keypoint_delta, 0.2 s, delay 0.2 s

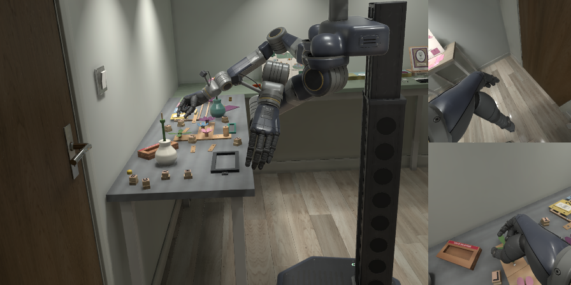R -171 470 1828, -50 69 -53, -73 0 69, 17, tips 15 25 124, 15 69 126, 6 43 74, -10 41 66, -21 39 59. L 74 400 1080, -29 96 7, 10 -4 99, 96, tips 15 12 123, 21 -106 124, 4 -106 125, -13 -107 122, -28 -104 102. Base. Camera 589, -2 32 95, 100 6 0

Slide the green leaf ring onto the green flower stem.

R497547537504500498498499504t500500500i499500499m500500500r500500499l499500500 L500500500500500500500500500
